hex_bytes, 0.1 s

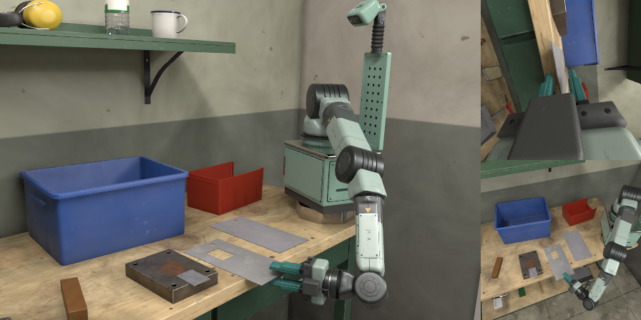R 97 501 1024, -92 3 39, -3 -100 1, 30. Camera 505, 0 21 98, 100 -2 0

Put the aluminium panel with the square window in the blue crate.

8047FF83D7F87FA800AF3
